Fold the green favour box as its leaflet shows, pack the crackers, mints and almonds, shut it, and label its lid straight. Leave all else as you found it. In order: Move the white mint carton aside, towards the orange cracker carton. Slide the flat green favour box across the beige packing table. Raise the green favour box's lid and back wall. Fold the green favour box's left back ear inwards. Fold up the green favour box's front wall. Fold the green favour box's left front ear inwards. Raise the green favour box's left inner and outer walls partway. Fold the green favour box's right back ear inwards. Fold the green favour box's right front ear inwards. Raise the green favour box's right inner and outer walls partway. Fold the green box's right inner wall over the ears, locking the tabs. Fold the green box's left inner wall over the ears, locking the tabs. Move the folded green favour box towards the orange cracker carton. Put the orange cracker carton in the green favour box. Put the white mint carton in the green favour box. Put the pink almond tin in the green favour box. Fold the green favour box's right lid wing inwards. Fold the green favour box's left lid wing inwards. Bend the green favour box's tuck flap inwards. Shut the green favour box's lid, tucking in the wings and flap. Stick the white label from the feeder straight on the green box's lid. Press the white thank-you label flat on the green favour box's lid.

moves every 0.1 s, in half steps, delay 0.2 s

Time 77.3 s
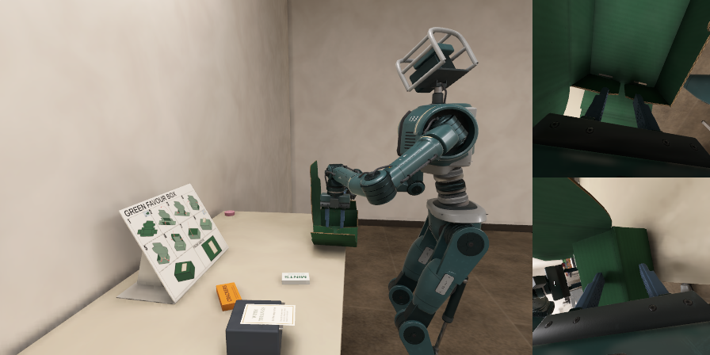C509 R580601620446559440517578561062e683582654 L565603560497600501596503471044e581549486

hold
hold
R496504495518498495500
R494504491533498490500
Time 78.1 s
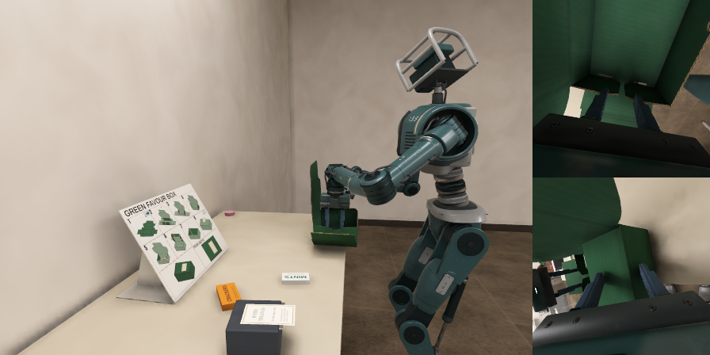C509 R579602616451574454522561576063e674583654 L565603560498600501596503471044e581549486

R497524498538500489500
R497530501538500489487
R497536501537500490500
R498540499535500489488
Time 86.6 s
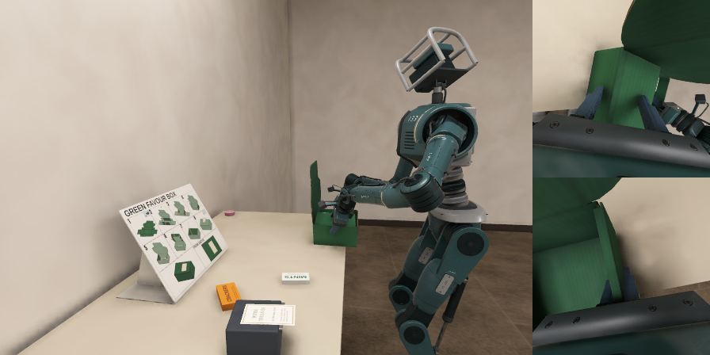C509 R579620621468594510528500596009e661584651 L563601566484572567521436574063e600548460

L500524504462500511500
L499532502463500510487e468516553
L498534499460500510500
L497534493460500510477
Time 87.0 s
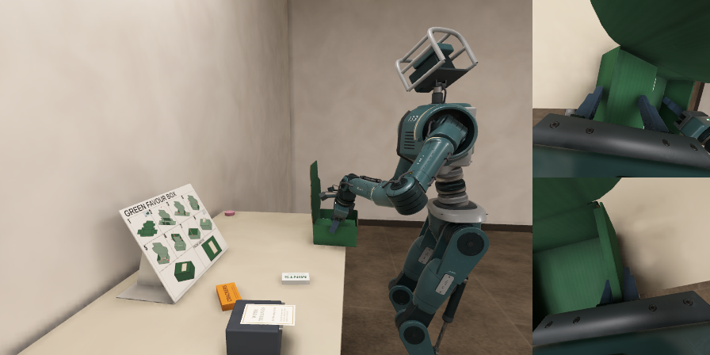C509 R579620621468594510528500596009e661584651 L564605567476587542526464590063e592553472

L498540492464500508500
L499550494470500507490
L501550498479502503496
L501542498487502501500
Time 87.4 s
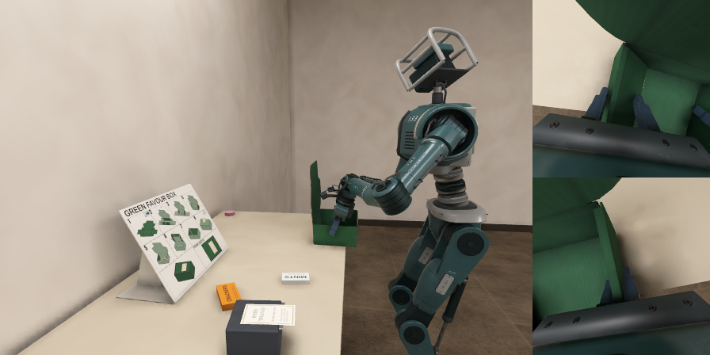C509 R579620621468594510528500596009e661584651 L563610565469593519527489596041e588555480

L500528500
L501514498500500500484
L499504494
L499498494500500500490
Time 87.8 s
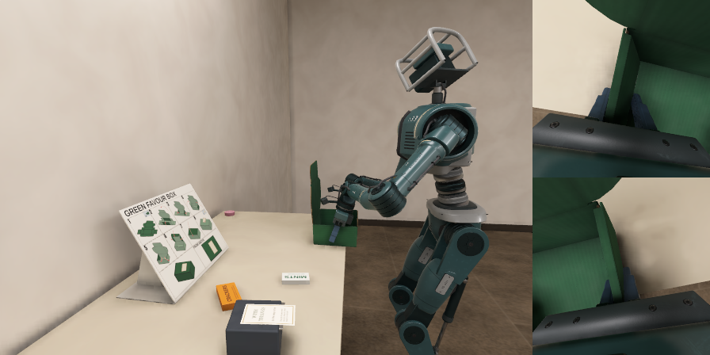C509 R579620621468594510528500596009e661584651 L563618565467594509528501596035e588558485

L496498491498500499490
L496498488498500499490
L496500488497500501490
L495502490497500501490
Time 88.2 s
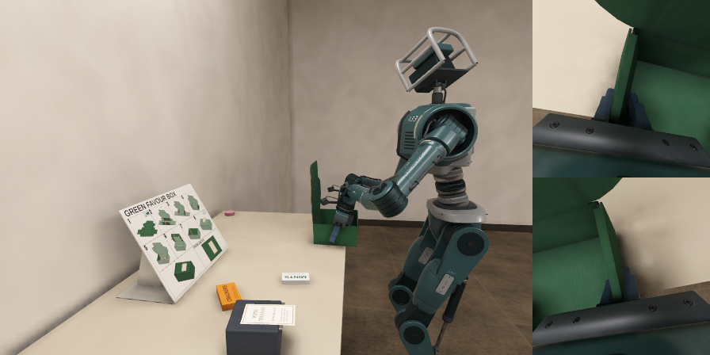C509 R579620621467594509528500596009e661584651 L562617563467594511527499596025e588558483

L495502492497500501490
L496502495497500501491
L497500498496500502492
L498500499497500501493
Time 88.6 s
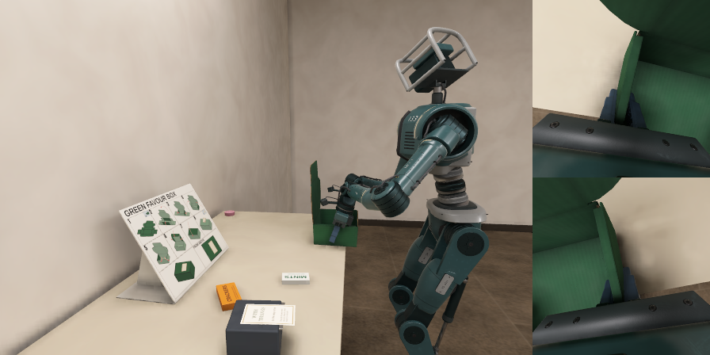C509 R579620621467594509528500596009e661584651 L562617562468594511527499596014e589557482

L499500502497500501495
L501500503498500499495
L501500503500500500495
hold
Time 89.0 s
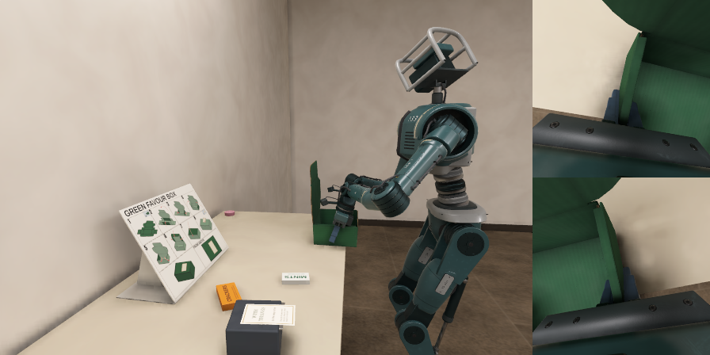C509 R579620621468594509528500596009e661584651 L562617561467594509527500596009e588557482

hold
L500512504500500500505
L501524503
L501534503
L501540503498500499505
hold
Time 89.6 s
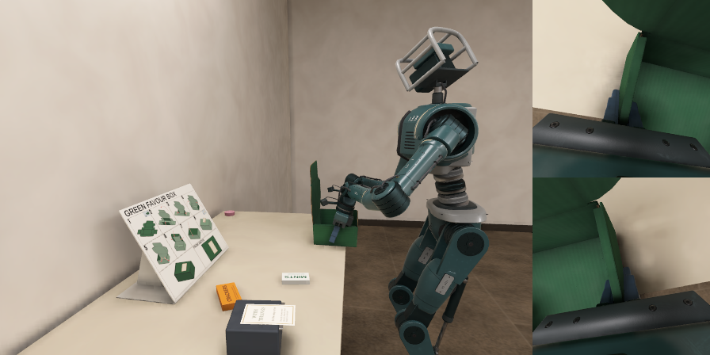C509 R579620621468594509528500596009e661583651 L562618561466594509527500596010e589558482

L502530501
hold
hold
hold
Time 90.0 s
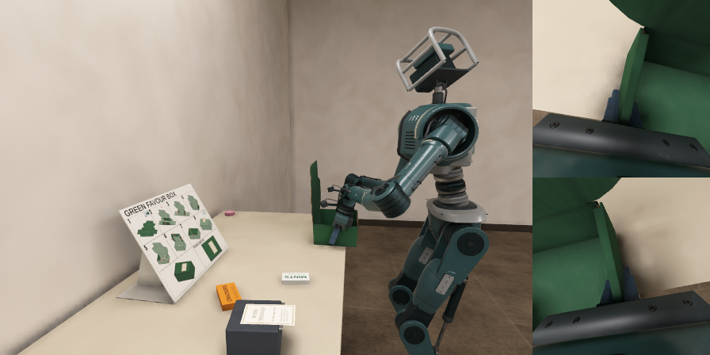C509 R579620621468594509528500596009e661583651 L562619561467594509527500596009e589558482

R493500500500498500504 L501512503e496498502
R485488502500496500500 L498498503500498500504
R470480507 L484486506
R459478509 L469478508
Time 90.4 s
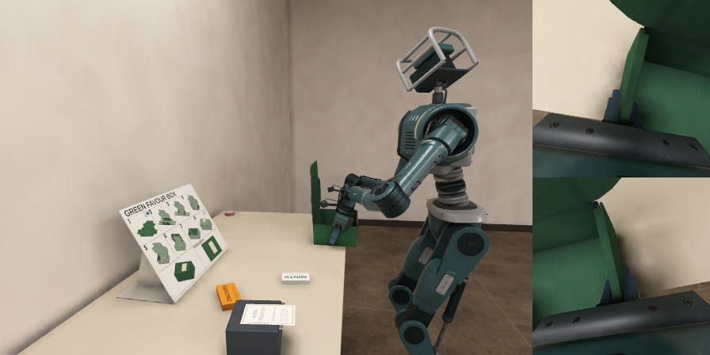C509 R579620621468594509527500596009e660584651 L562619562467594509527500596009e588558482

R451482509499500502500 L459480512500500500500
R450488511 L456486513
R452488512 L454488513
R453488510 L454488513
